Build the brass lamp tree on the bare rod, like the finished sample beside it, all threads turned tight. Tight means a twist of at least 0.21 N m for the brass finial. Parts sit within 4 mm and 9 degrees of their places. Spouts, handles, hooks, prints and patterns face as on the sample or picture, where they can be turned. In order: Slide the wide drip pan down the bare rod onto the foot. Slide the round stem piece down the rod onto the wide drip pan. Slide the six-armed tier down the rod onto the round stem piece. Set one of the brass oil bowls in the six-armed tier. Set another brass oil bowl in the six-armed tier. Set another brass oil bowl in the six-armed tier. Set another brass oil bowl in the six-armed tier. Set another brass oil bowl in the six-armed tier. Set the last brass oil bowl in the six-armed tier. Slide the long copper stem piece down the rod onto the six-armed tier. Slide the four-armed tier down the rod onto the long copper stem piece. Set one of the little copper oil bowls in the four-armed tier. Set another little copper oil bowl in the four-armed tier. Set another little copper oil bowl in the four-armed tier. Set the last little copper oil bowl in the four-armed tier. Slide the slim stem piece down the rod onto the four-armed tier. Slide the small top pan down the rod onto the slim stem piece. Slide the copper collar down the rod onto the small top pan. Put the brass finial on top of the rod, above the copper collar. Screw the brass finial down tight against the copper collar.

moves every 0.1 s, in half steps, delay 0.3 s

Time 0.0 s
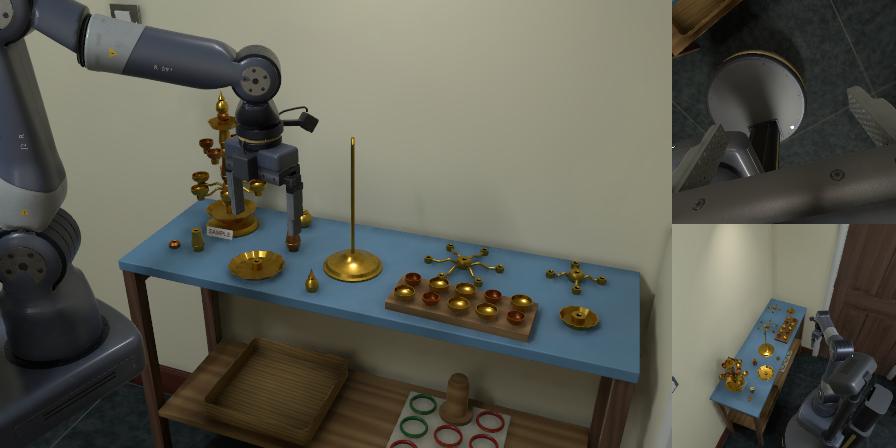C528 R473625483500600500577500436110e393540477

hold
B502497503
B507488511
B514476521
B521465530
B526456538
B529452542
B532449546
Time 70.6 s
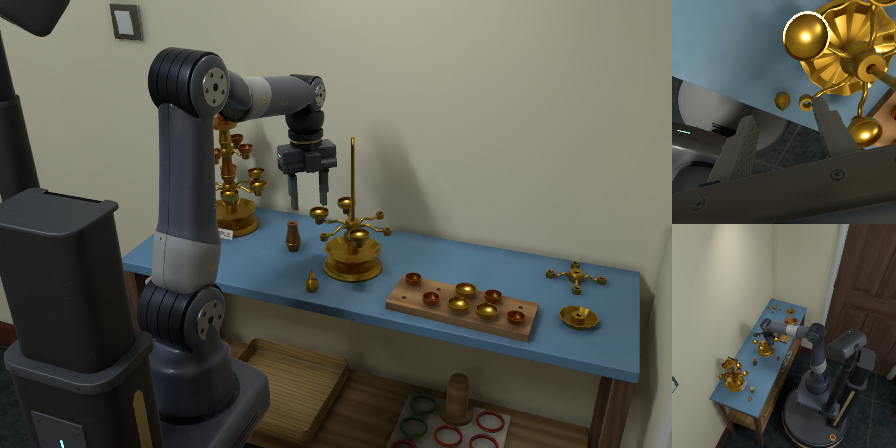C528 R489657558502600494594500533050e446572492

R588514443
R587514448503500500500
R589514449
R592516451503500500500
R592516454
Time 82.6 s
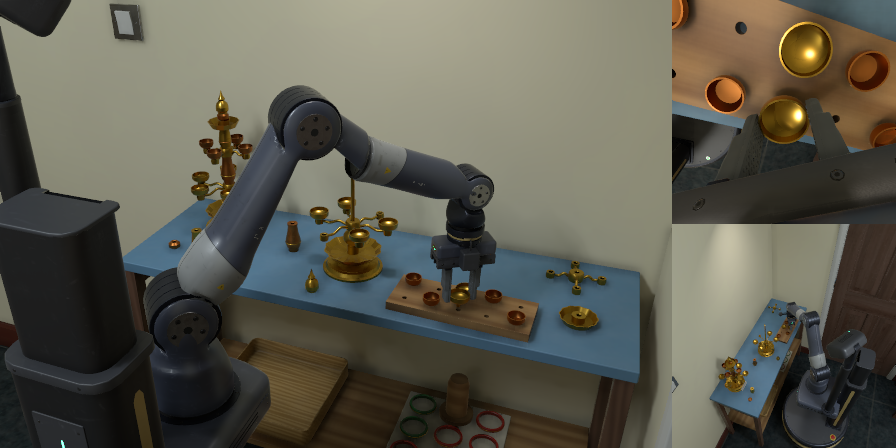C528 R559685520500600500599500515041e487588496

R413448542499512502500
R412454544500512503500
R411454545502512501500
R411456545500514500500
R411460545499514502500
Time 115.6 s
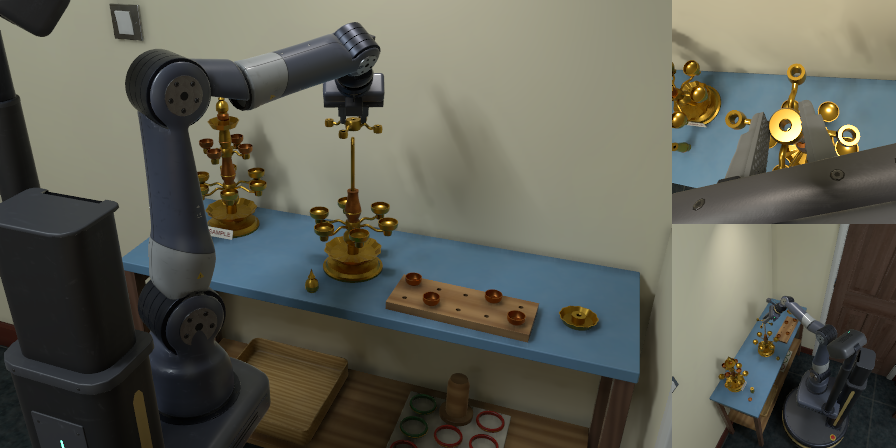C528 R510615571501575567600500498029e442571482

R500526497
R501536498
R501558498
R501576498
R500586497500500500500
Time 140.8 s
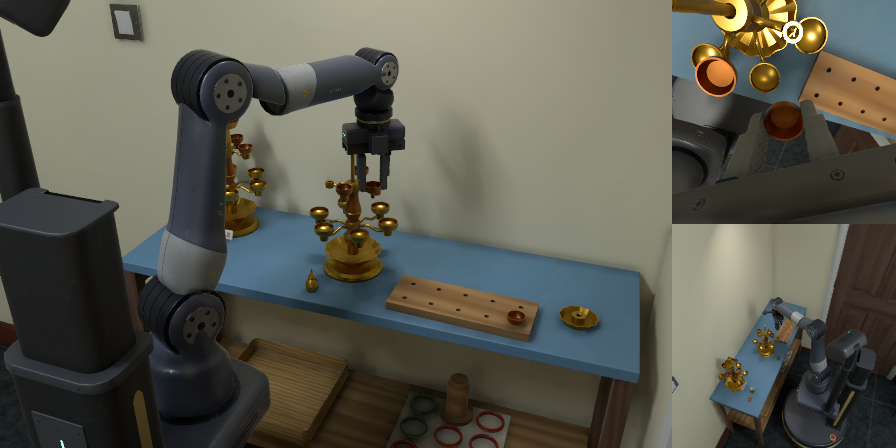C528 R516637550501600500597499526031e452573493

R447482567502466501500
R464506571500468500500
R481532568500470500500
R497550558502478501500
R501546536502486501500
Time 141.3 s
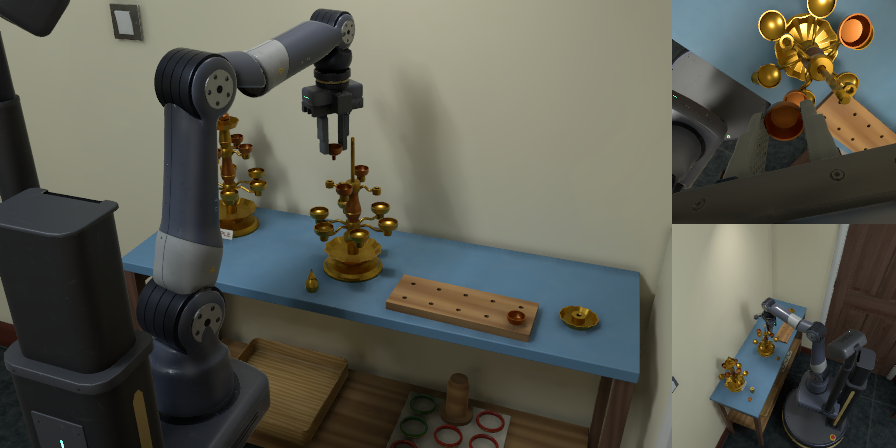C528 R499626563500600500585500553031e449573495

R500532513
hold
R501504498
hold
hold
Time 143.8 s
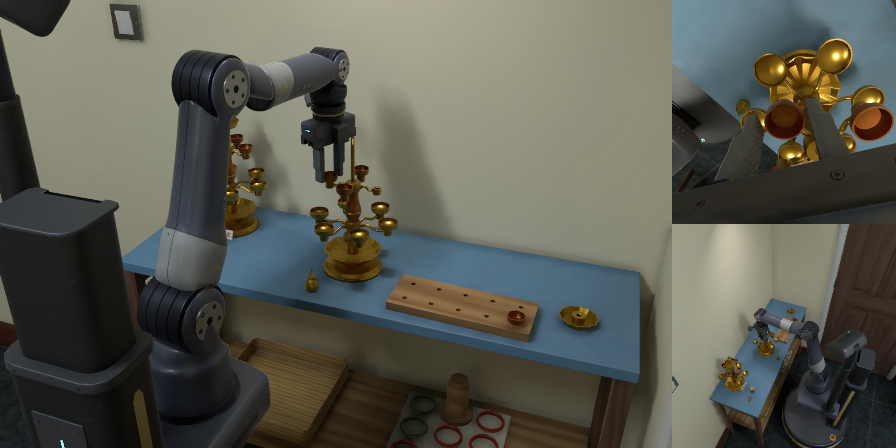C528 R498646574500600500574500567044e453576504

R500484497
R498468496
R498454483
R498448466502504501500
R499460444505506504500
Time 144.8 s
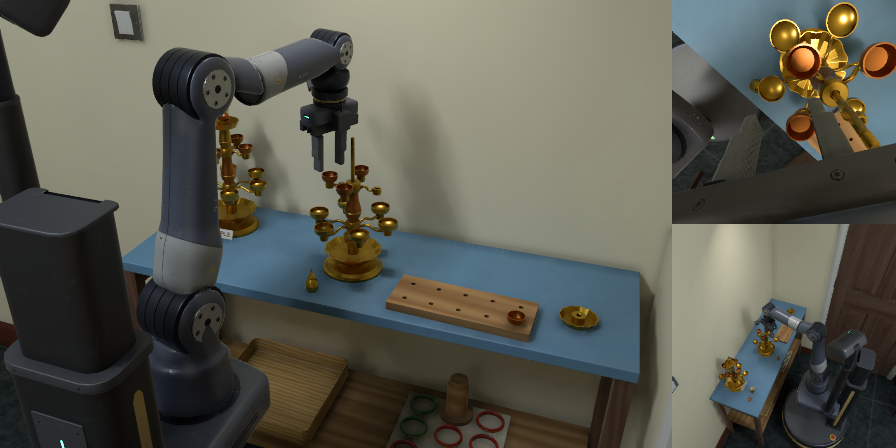C528 R500636559497600505578499562044e448572491

R582532441506510505500
R584532445506508502500
R585534447506508502500
R584534448508508503500
R585534447506508505500
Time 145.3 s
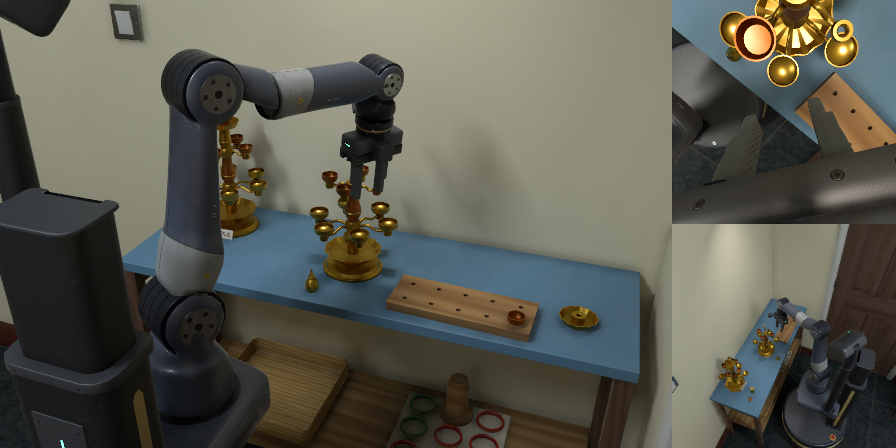C528 R521644541492599511583500555044e455573490

R586534449505508504500
R587534451506508502500
R587534451508508503500
R587534451508508503500
R585538454508508503500
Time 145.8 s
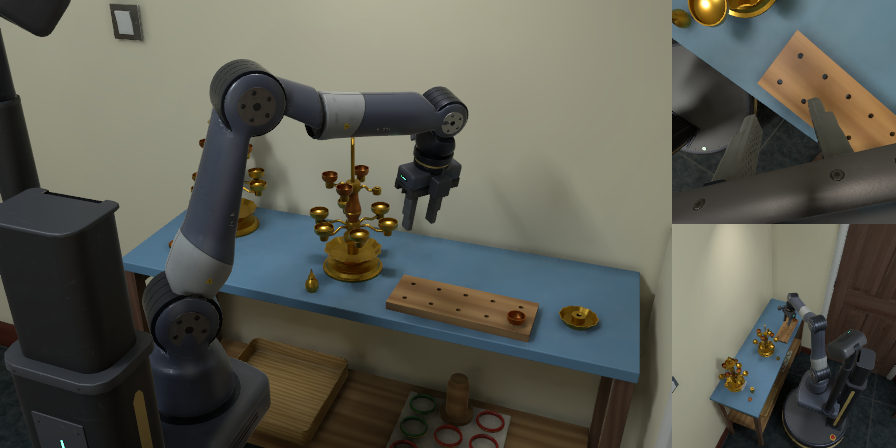C528 R542653528490598517587500549044e468577490

R584542455506508502500
R581548459506508502500
R580554463508508503500
R575558467508508503500
R569564472507508500500
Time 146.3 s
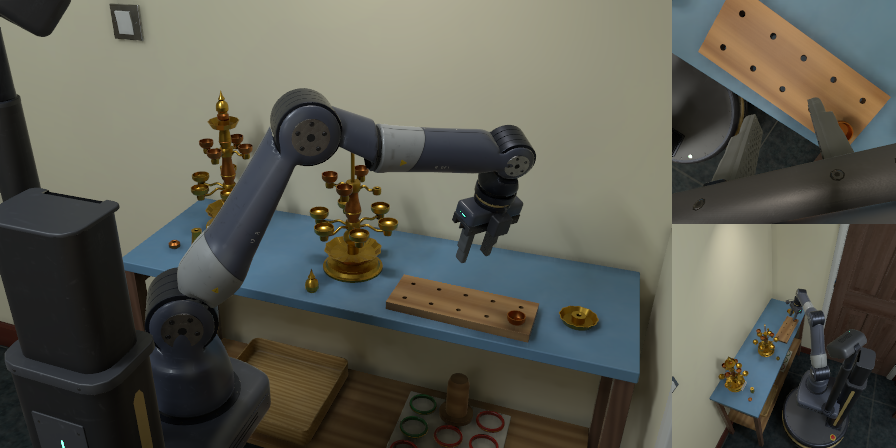C528 R568665514488596526591500542044e493591487

R553562480506506499500
R533548490
R514530498
R502514501
hold
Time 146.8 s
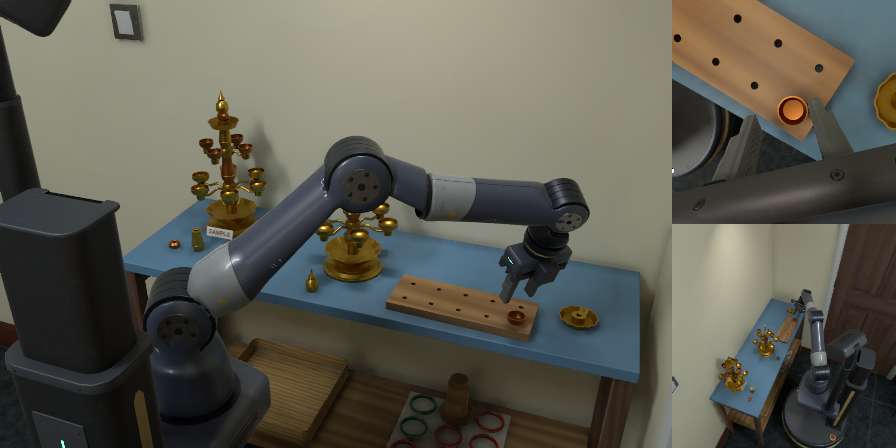C528 R584680508487594532593500537044e508605483

hold
hold
hold
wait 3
R497498500
hold
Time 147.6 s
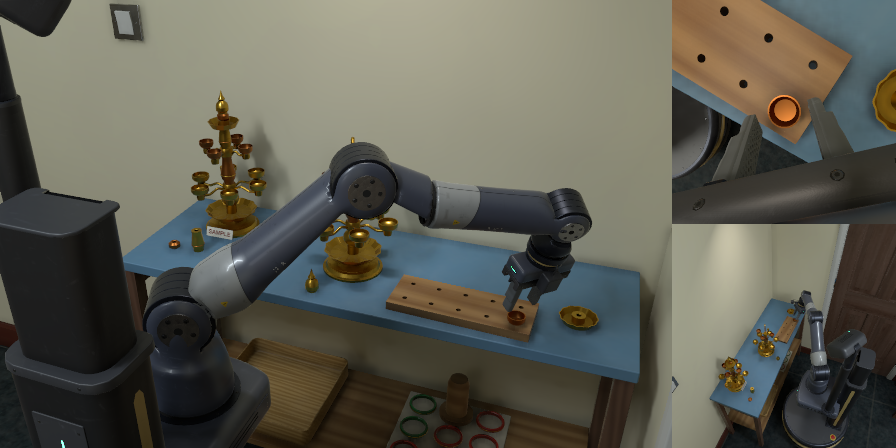C528 R585683508488594532593500537044e510608483

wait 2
R496510505
R494522508
R494532508
R496534505
R498526503
R499510502
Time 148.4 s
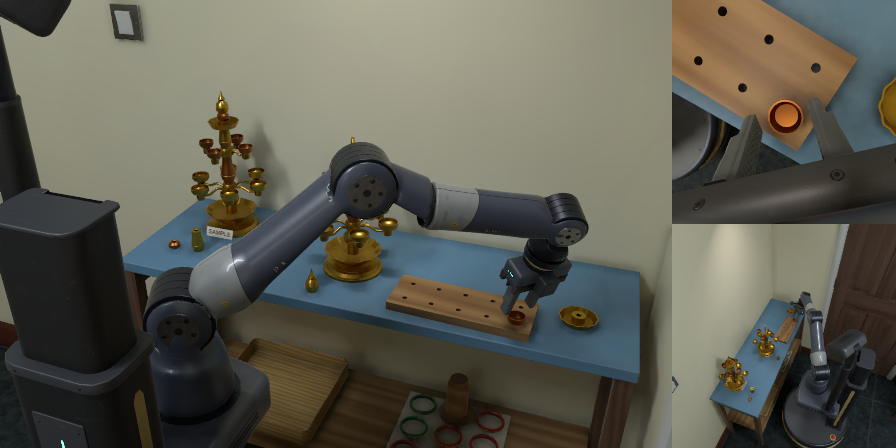C528 R584687509488594532593500537044e510608484

hold
hold
R498498499500502500460
R498498499500502500460
R498498499500500500460
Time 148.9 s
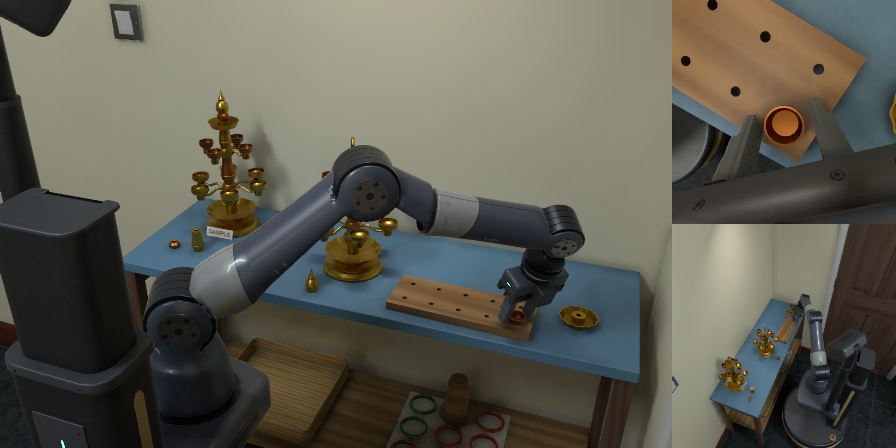C528 R584691509488594532593500537044e511609484

R497498500500500500466
hold
hold
R500498500
hold
hold
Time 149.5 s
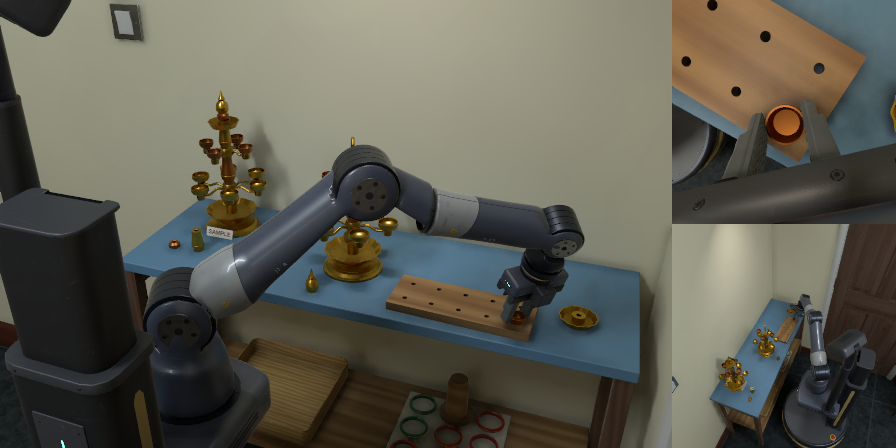C528 R584691509488594532593500536032e511609484

R498486499
R497468500
R492444507
R485426514500498500500
R469416524
R454418538
R444424548500498500500
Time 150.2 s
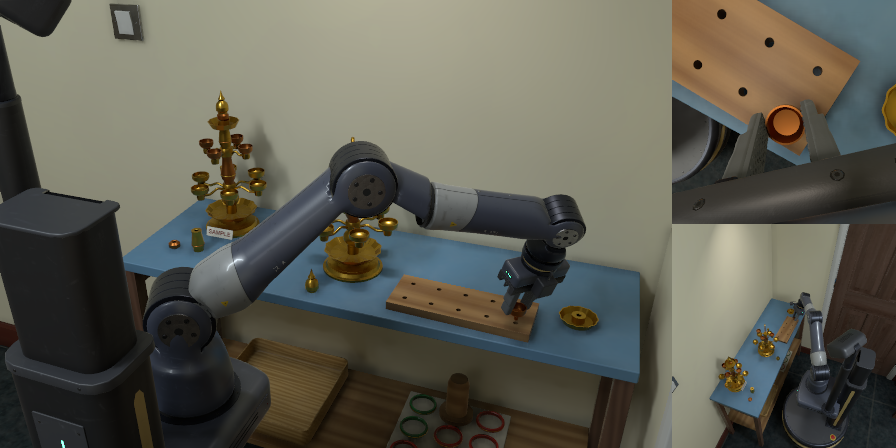C528 R583683510488594532593500536032e508605485

R440434553
R439438554502498501500
R438436556
R436436555500498500500
R436438555
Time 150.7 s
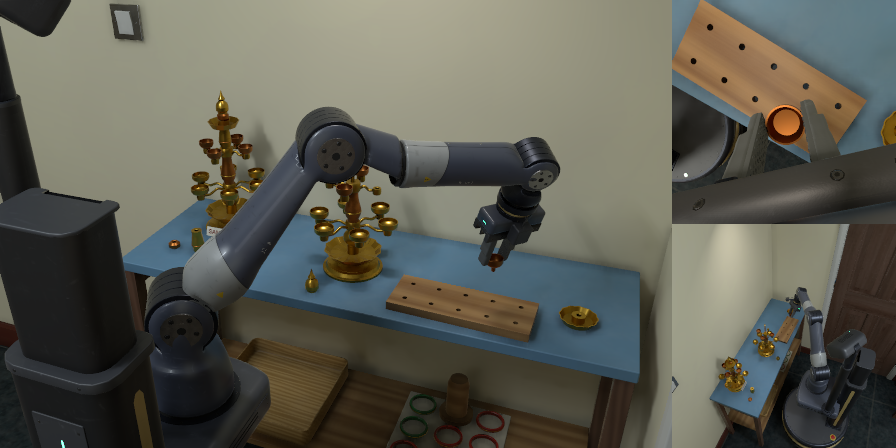C528 R572664521488594531593500538032e497594488

R438440556502498501500
R437440557502496501500
R435442556
R435444556499498502500
R434448558
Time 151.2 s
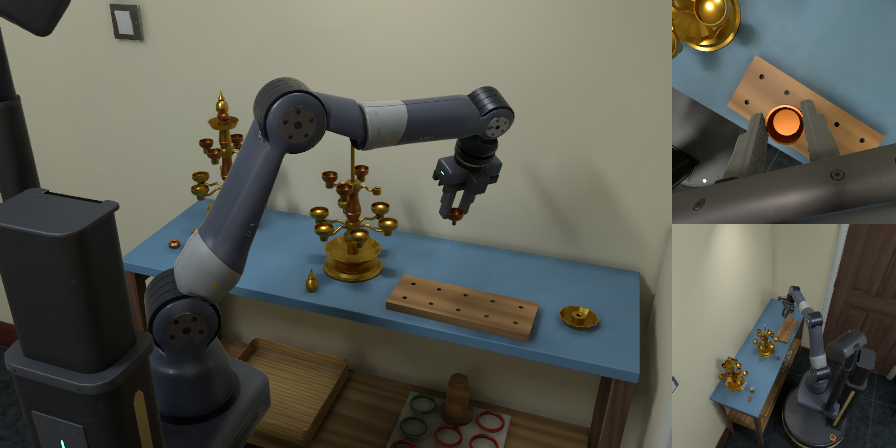C528 R555647536487594532592499539032e482584492

R433452559500498500500
R431464561
R429480564502496501500
R438504556
R450524543
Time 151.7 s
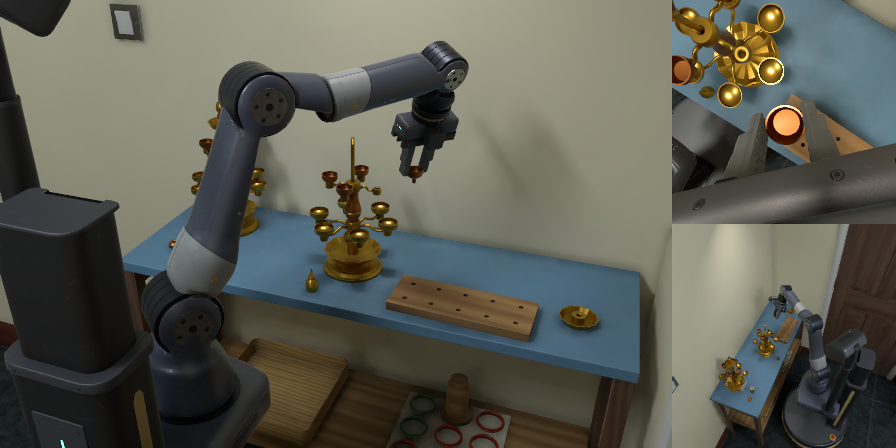C528 R535631554486594531591500541032e468578496

R469530524
R487526510
R499514502
hold
hold
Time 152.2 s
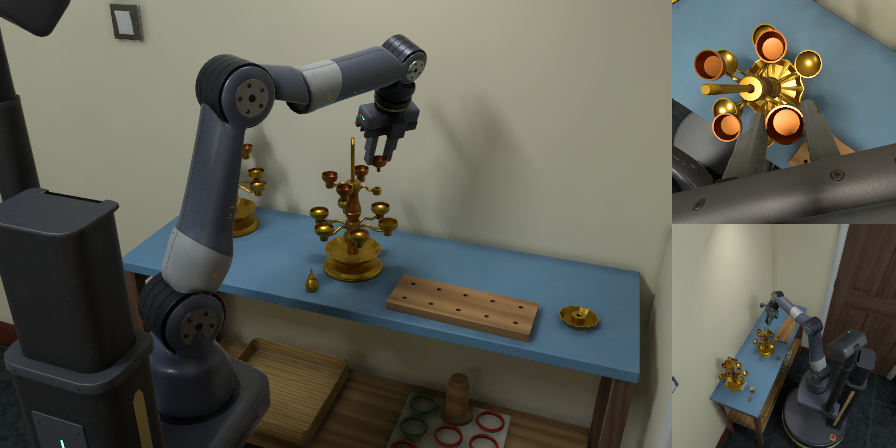C528 R522634566485594531591500542032e463577497

R498498499
R498500499
R498508499
R500516497
R500522497
R501526498
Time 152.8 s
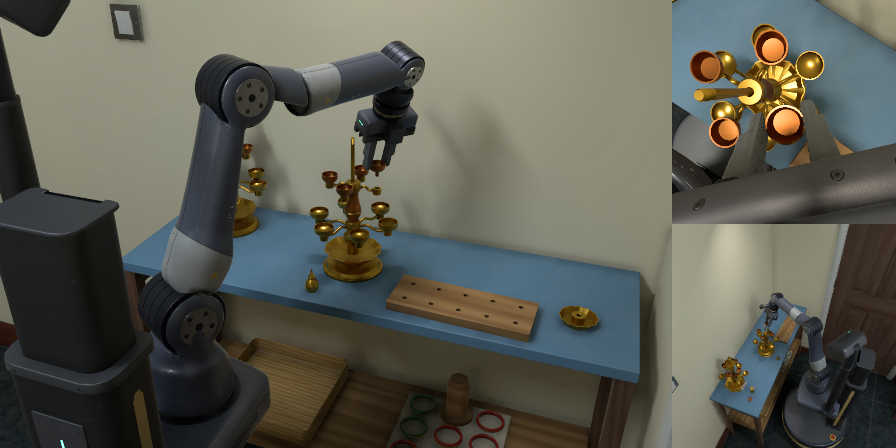C528 R522637566485594531591500542032e463577497

R500522500
R498518499
R498516499
R500514500
R500510500
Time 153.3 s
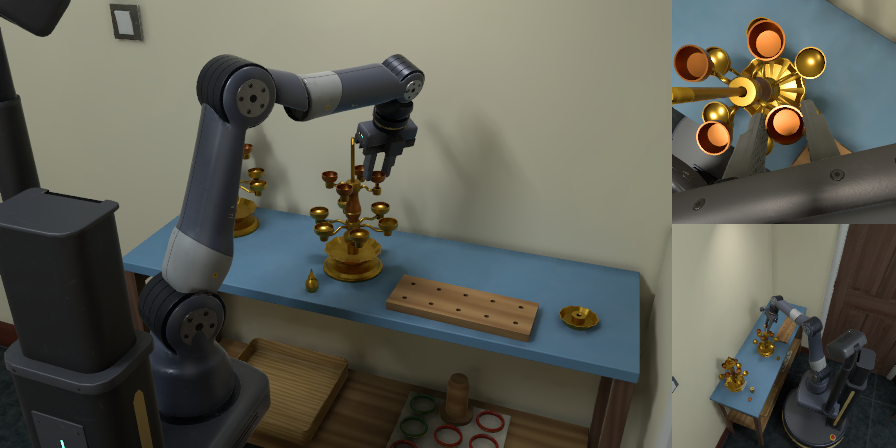C528 R522643566485594531591500543032e463577498

R498504499500500500512
hold
hold
hold
hold
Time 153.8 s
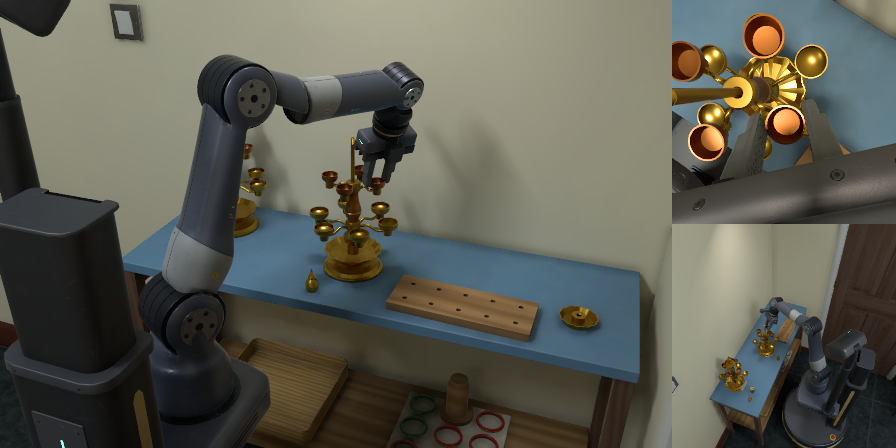C528 R522646566485594531591500542043e463577498

hold
hold
R501500498
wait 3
R500486497
R498470496
R486456492503500500500
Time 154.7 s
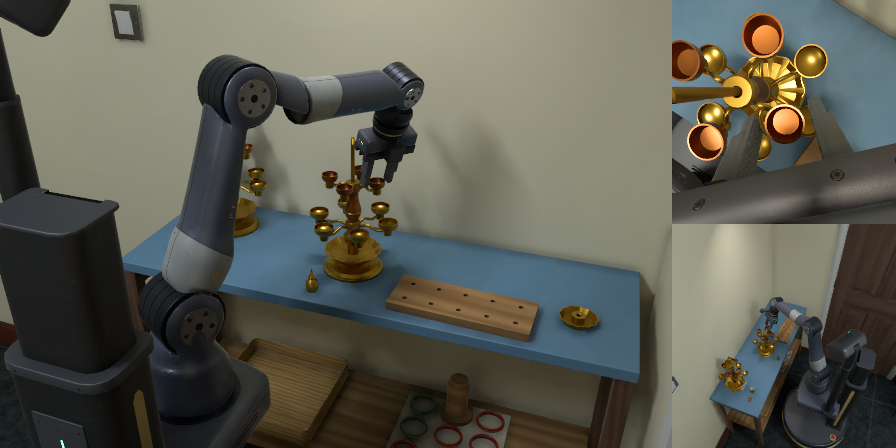C528 R522646566485594531591500542044e463577498

R471450486504500501503
R446456472506500502500
R425474463509502504500
R409494471511502506500
R402512487511500506500
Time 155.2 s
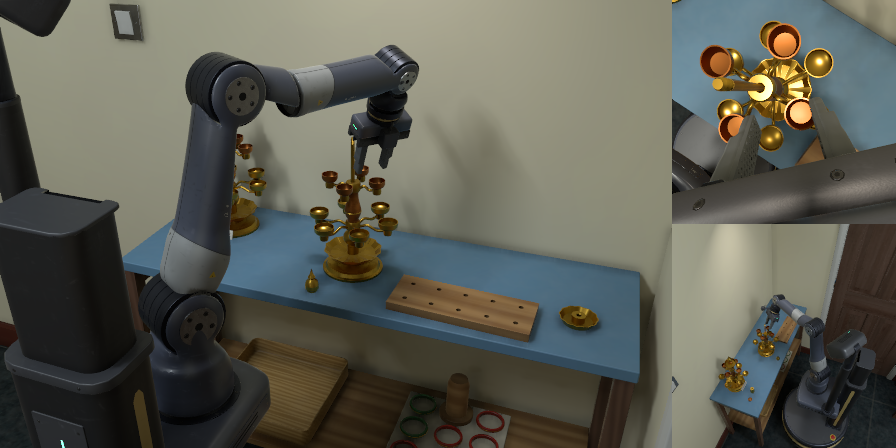C528 R517636564485593533591499542047e460575495

R402524504508498506500
R405532516508498506500
R408538523509498504500
R408538526509498504500
R408540529509498504500
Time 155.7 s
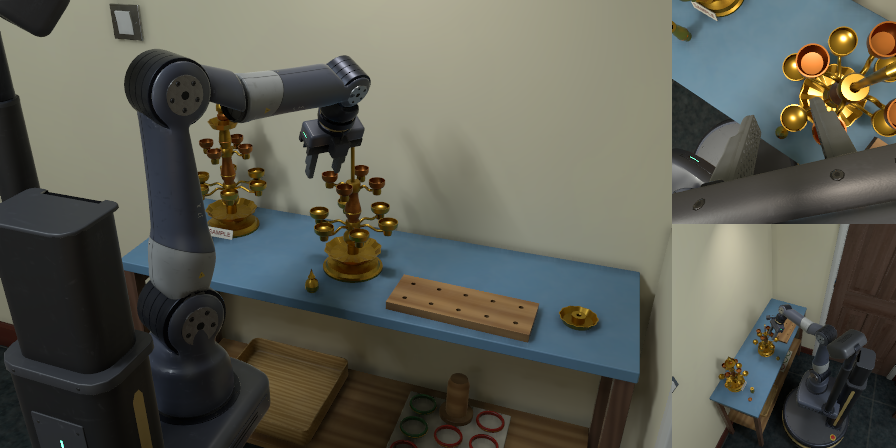C528 R492638560481589541591500542047e441571482

R411542528509498504500
R414542528511498506500
R414544531510498507500
R414546531508498506500
R413546532509498504500
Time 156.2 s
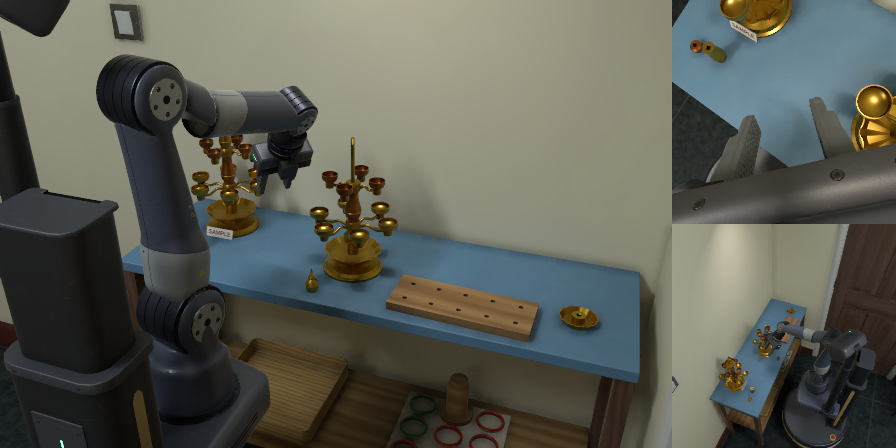C528 R464650568476584550590499544047e434571474

R416548532509498504500
R419548531509498504500
R419552534509498504500
R425554536508498506500
R438558536506498505500
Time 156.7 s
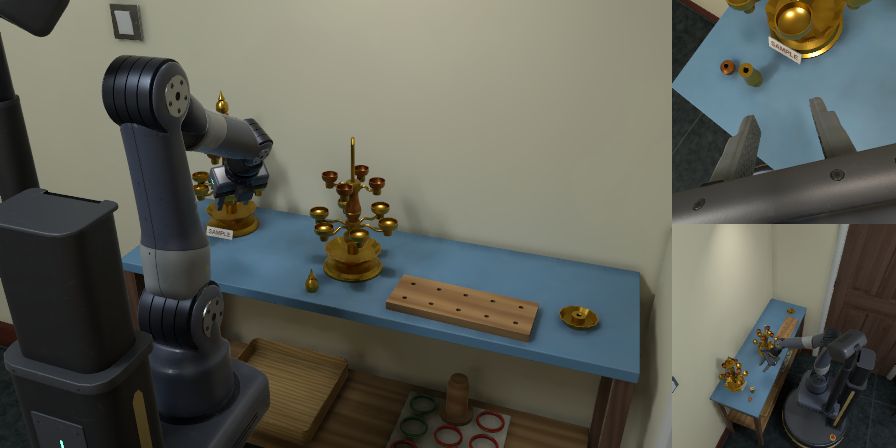C528 R441664577472578556589500545047e436571477

R454556535506500502500
R472542524
R488528513
R497512508
hold
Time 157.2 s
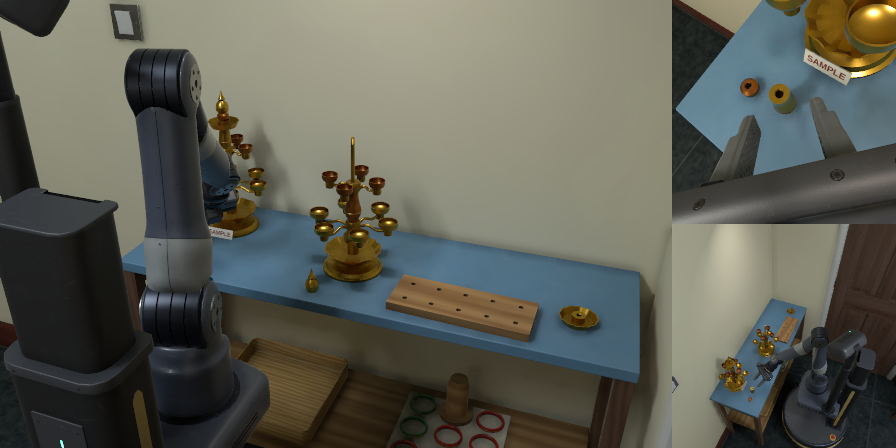C528 R426677585470575559589499546047e438572491

hold
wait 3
R502498501
hold
hold
hold
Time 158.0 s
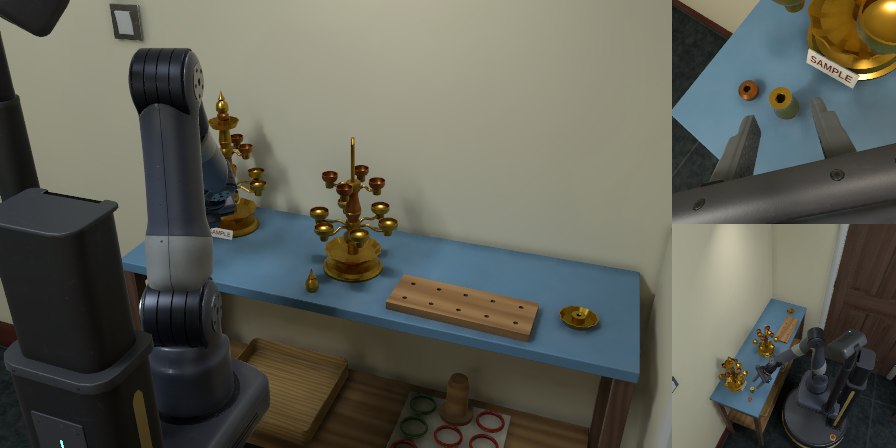C528 R425680587470574560589499546047e438573496

R498504503
R493512512
R488528523
R483540530
R486544525
R491540516
